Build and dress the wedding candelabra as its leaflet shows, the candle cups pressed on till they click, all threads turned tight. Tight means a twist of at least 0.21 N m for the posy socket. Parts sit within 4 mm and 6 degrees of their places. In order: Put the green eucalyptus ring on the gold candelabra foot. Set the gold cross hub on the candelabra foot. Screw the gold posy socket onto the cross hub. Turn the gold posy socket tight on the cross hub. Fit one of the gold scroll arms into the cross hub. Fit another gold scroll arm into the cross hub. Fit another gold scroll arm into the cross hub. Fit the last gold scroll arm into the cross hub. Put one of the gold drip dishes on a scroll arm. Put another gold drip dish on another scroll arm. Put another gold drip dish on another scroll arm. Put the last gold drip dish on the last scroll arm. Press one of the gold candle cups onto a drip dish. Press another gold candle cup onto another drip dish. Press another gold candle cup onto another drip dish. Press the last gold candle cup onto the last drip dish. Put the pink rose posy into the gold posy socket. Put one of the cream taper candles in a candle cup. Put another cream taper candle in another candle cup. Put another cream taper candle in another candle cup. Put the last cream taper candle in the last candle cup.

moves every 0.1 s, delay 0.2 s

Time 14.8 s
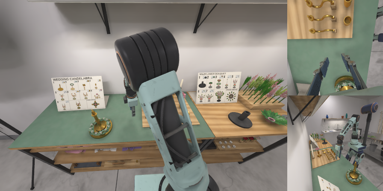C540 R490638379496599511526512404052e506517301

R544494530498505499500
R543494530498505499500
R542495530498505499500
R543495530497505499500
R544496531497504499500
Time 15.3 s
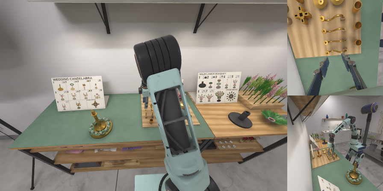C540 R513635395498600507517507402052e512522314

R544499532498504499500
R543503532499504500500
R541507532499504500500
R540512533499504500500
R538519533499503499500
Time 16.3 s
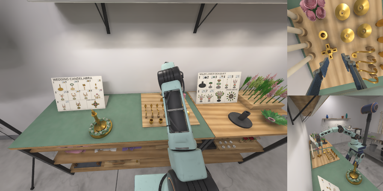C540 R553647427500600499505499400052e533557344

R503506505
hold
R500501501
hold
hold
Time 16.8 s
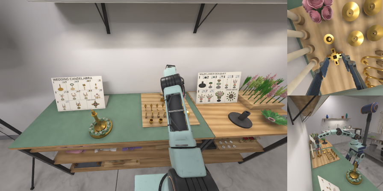C540 R555651430500600500505500400052e535562346

hold
R500499500500500500537
hold
hold
hold
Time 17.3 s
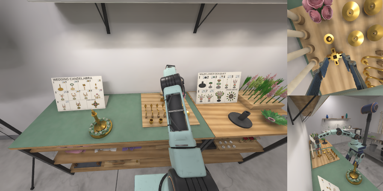C540 R555651430500600500505500400070e535561346

hold
hold
R500504500
R500510501
R500515501
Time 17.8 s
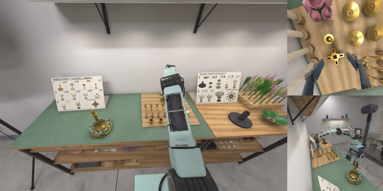C540 R555652430500600500505500400089e535562346

R500518500
R500518500
R500515500
R500510500
hold
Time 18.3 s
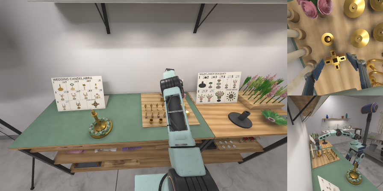C540 R555660430500600500505500400089e535566348

hold
hold
hold
R500500500500501500471
hold
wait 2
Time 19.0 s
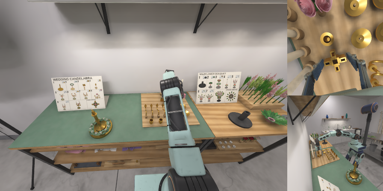C540 R555661430500600500505500400082e535566348

hold
hold
R500498501
R500491501
R499481500500499500500
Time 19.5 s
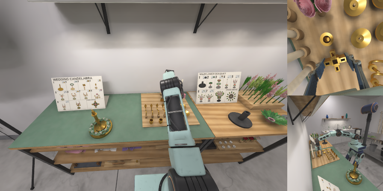C540 R555661430500600500504500400073e535566348

R493467496500497500500
R484460491500495500500
R474460485500492500500
R466466480500489499500
R460473477500488500500
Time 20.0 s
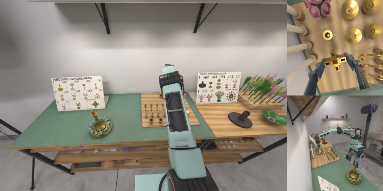C540 R546643425500600501514501401073e531553342

R458478476499487500500
R456481475499486500500e476474478
R456483475499486500500
R455484474499486500500
R456485474499486500500
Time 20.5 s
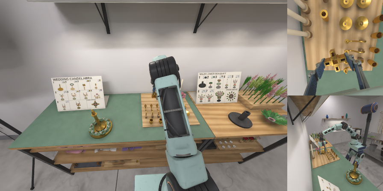C540 R525633413500600501536501407073e518536329

R454486474499486500500
R455486475500486500500
R455485474500486500500
R455485474499486501500
R455486475499486500500
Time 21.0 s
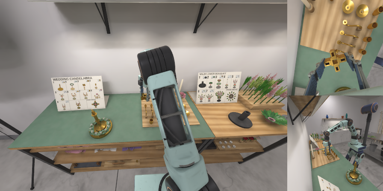C540 R501626399500600501560501420073e510526317

R456486475499486500500
R455485474500486500500
R455485474500486501500
R454486474500486501500
R456486475499486500500
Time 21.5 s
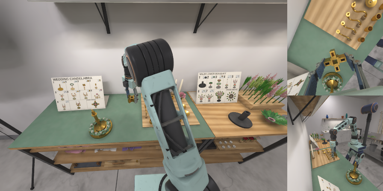C540 R474618384500600501581500441073e505520307

R456485475499486500500
R455485474500486500500
R455486473500486501500
R456486475500486501500
R456486475500486500500
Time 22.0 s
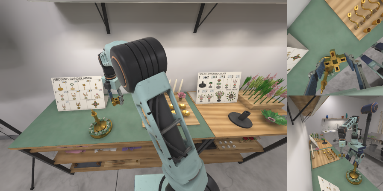C540 R450610370500600500593500464073e499519300

R456487475500486500500
R459487476500487500500
R465488480499489501500
R475491486499492501500
R483494490500495501500
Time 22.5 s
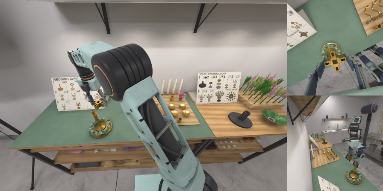C540 R428604358500600500599500487073e491522298

R491496494500497500500
R495498497
hold
R500499500500500501500
hold
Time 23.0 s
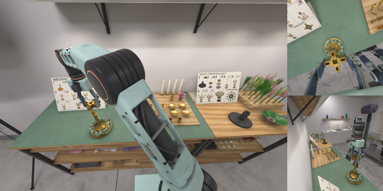C540 R424603356500600499600500491073e489524298

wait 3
R500498499
hold
R500499499
hold
hold
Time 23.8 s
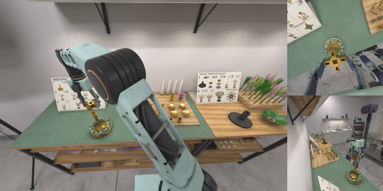C540 R424603356499600500600501491073e489523297

hold
R497504499500500499500
R493510499
R492514499500500499500
R495513499
R498513499
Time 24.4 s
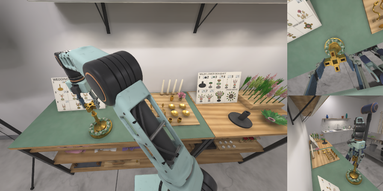C540 R422607356501600499600499491073e487526298

R500512499
R500512500
R500513500
R500514500
R501515500
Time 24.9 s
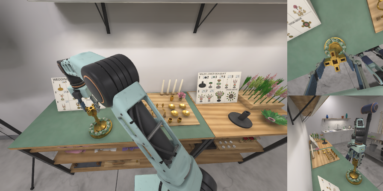C540 R421615355501600500600499491073e486527299

R501513500
R500510500
R500505500
hold
hold
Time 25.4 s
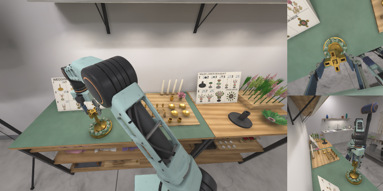C540 R421621356500600500600500491073e485528300

R500504500500500499513
hold
hold
hold
hold
hold
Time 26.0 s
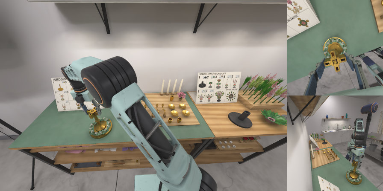C540 R421621356501600500600499491075e484528300

R500501500500500500500
hold
R500494500
R500485500
R504474501500499500500
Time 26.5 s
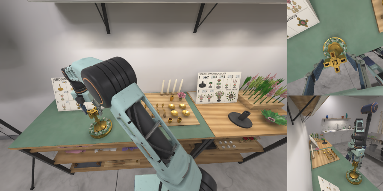C540 R421620356501600499600499491087e485528300

R510463504500496500500
R521465511500492500500
R535477518500486500500
R545492523500482500500e522487502
R548501524500481500500
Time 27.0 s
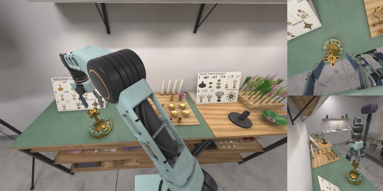C540 R431605360501600500600499504087e492522299

R548508524500481499500
R548511524500482499500
R548513524500481499500
R548513524500481500500
R549514524500481500500
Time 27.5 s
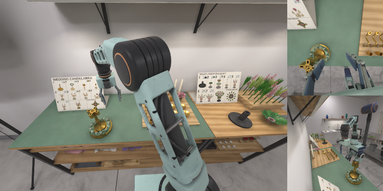C540 R459610374501600500591500542087e504518302

R547514523501481499500
R548514524501481499500
R548514524500481500500
R548514524500481500500
R549514524501481499500
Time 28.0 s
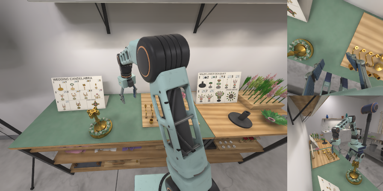C540 R485618387500600499570500571087e514518309

R548513524501481499500
R548514524500481500500
R547514524500481500500
R548514524501481500500
R548513524501482500500
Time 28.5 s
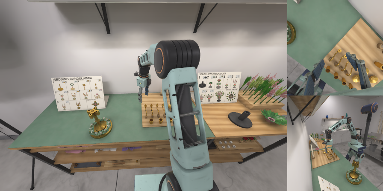C540 R512625400500600499540500592087e525523319

R548514524501482499500
R547514523501481499500
R547514523501481500500
R549514524500481500500
R549514524500481500500
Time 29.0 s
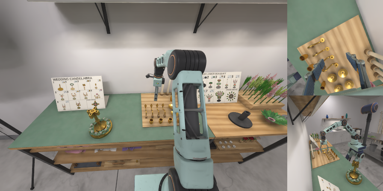C540 R538633413500600500505500600087e538533329

R547514524501481500500
R548514523501482500500
R546514522501482499500
R543513521501483499500
R535510517501486500500
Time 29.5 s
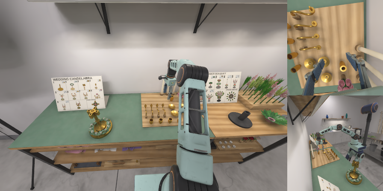C540 R561640424500600499473501596087e552550340

R524507512501491500500
R514504508501495499500
R507502505501497499500
R504502502
R502500501500499500500
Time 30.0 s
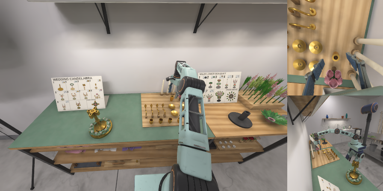C540 R573643430500600500458500591087e557564344

hold
hold
hold
R499507500500500500462
R499515501
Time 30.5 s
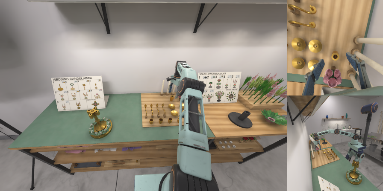C540 R574643431500600500457500590087e557565345

R499520501
R500520501
R500517500
R500514500
R500507500
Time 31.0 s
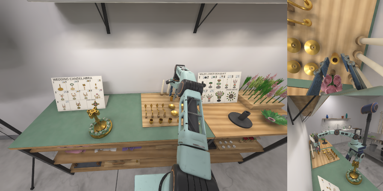C540 R573653431500600500457500590049e557569346

hold
R500499500
hold
R500500500500500500470
hold
hold
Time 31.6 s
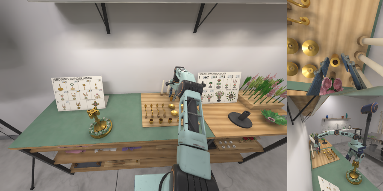C540 R573654431500600500457500590049e558569346

hold
hold
hold
hold
hold
R500499500
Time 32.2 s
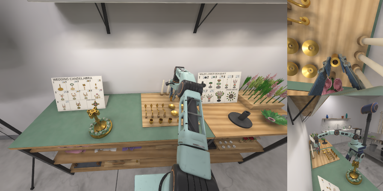C540 R573654431500600500457500590030e558569346

R500491500
R497482499500499500500
R483476492501495500500
R468476483500491500500
R459476479500489499500
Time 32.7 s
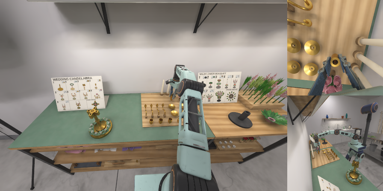C540 R568647428500600500452500588030e556562344

R456479478499488500500
R456482477499488501500
R455482476499488501500
R455482476500488500500e481470482
R453483476500487500500e480473482
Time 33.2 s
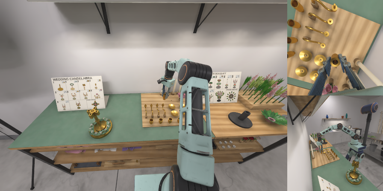C540 R545637416500600500434500575030e548540334

R454483476499487500500
R455483477499487500500
R454483477499487501500
R455484477499488501500
R455484476499488500500
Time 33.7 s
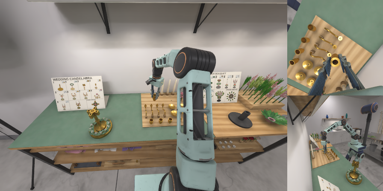C540 R519628403500600500418500557030e539527324

R455483476500487500500
R454483477500487500500
R454483477499488501500
R455484477499488501500
R455484476500487500500
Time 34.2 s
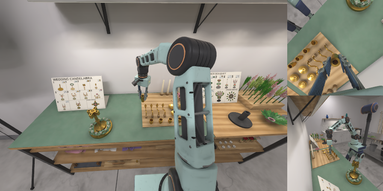C540 R497620392500600500407500538030e531521316

R455483476500487500500
R454483476500487500500
R454484477500488501500
R454484477499488501500
R454483476499487500500
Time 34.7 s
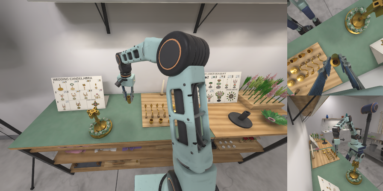C540 R472612379500600500401500515030e524518311

R455484476500487500500
R455484476500487501500
R455484477500488501500
R455485477500488500500
R454487476500487500500
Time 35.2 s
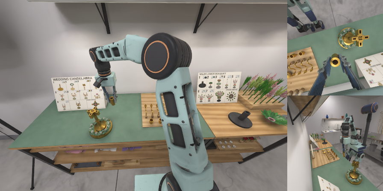C540 R445602365500600500401500488030e514519310

R458490478500488501500
R463493481500490501500
R474497486500493501500
R483501491500495500500
R492503496
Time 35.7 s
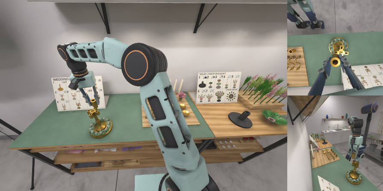C540 R427598355500600500404500471030e503524311

R497503499
R500501500500500501500
hold
hold
hold
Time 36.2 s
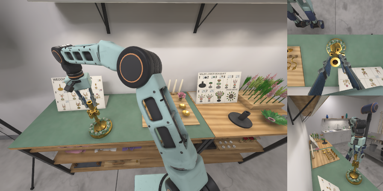C540 R424600354499600500405499469030e501525311

R495503501499500499500
R490507503
R492510503
R498509500
R501507499
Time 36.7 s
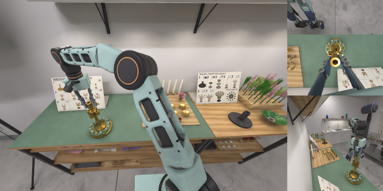C540 R422603355500600499405500469030e498529313

R500506500
R500504500
hold
hold
R500503500500524500500
R500503500499548500500
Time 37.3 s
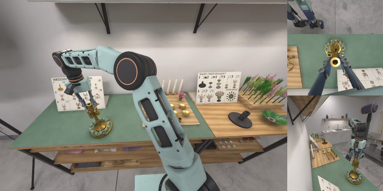C540 R421605355500600499405500469030e498529313

R500503500499557500500
R500503500499558500500
R500503500499558500500
R500503501499559500500
R500503501499558499500
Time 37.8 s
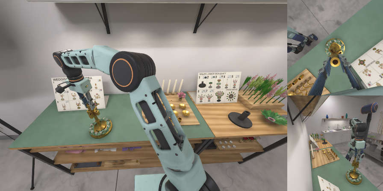C540 R421605355499600499416499554030e496526309

R500503501499559499500
R501503501499558500500
R501503501499558500500
R501503500499558499500
R501503500499559499500
